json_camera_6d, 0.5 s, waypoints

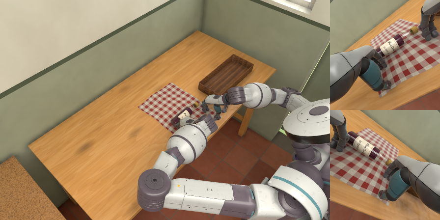R 270 18 1582, 0 64 77, -72 -54 44, 50, tips 21 21 153, 29 92 154, 6 91 155. L 126 135 1484, -1 64 77, 71 54 -44, 51, tips 21 -20 153, 30 -92 154, 6 -92 154. Base. Camera 1246, 0 -64 -77
{"right": {"position": [0.270, 0.018, 1.582], "rotation": [-0.699, 0.548, -0.459, -0.715, -0.539, 0.445], "gripper": 0.050, "thumb": [0.021, 0.021, 0.153], "index": [0.029, 0.092, 0.154], "middle": [0.006, 0.091, 0.155]}, "left": {"position": [0.126, 0.135, 1.484], "rotation": [0.700, -0.547, 0.459, 0.714, 0.544, -0.441], "gripper": 0.051, "thumb": [0.021, -0.020, 0.153], "index": [0.030, -0.092, 0.154], "middle": [0.006, -0.092, 0.154]}, "base": [0.000, 0.000, 0.000]}

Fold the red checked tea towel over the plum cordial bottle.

{"right": {"position": [0.265, 0.016, 1.588], "rotation": [-0.699, 0.549, -0.458, -0.715, -0.544, 0.439], "gripper": 0.036, "thumb": [0.021, 0.028, 0.153], "index": [0.029, 0.084, 0.154], "middle": [0.006, 0.081, 0.155]}, "left": {"position": [0.119, 0.134, 1.490], "rotation": [0.699, -0.547, 0.461, 0.715, 0.548, -0.434], "gripper": 0.028, "thumb": [0.022, -0.026, 0.153], "index": [0.030, -0.084, 0.154], "middle": [0.006, -0.085, 0.154]}, "base": [0.000, 0.000, 0.000]}
